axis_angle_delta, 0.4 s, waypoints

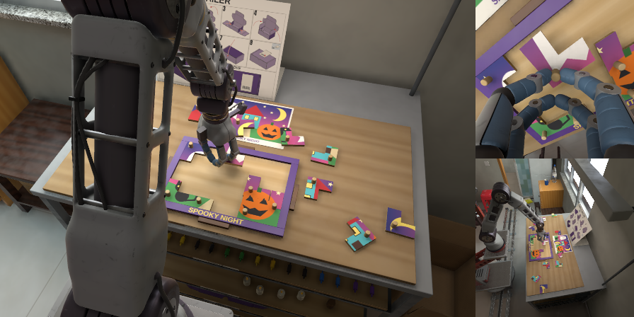R 702 9 965, 1 0 -100, -55 -84 0, 7, tips 18 -10 146, 18 13 146, -18 6 144, -18 -6 144. Base. Camera 156 -192 1677, 60 17 -78, 26 -97 -1

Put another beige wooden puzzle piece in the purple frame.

position: -4.6 9.5 -0.7; rotation: 0.17 0.20 -0.96 2.8; gripper: 0.0; thumb: 0.0 0.9 -0.4; index: 0.0 -1.4 -0.5; middle: 0.0 -0.7 -0.3; ring: 0.0 0.7 -0.3
base: 0.0 0.0 0.0
